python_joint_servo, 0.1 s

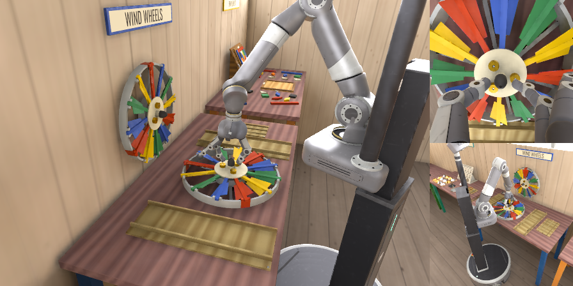R joints -7 27 33 125 -36 40 19, 409 253 905, 0 0 -100, 88 48 0, 44, tips 0 -35 175, 30 122 159, 0 33 178, -30 118 163. Torso joints 769. Base. Camera -291 1060 1520, 63 -63 -46, -70 -71 2
arm.servo_j([-0.118, 0.470, 0.574, 2.178, -0.624, 0.703, 0.336])
arm.gripper.move(0.044)
arm.move_thumb(0.000, -0.035, 0.175)
arm.move_index(0.030, 0.122, 0.159)
arm.move_middle(0.000, 0.033, 0.178)
arm.move_ring(-0.030, 0.118, 0.163)
torso.move(0.769)
base.move(0.000, 0.000, 0.000)

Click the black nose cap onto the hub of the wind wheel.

arm.servo_j([-0.090, 0.428, 0.605, 2.176, -0.594, 0.748, 0.288])
arm.gripper.move(0.052)
arm.move_thumb(0.000, -0.039, 0.175)
arm.move_index(0.030, 0.126, 0.156)
arm.move_middle(0.000, 0.036, 0.178)
arm.move_ring(-0.030, 0.125, 0.157)
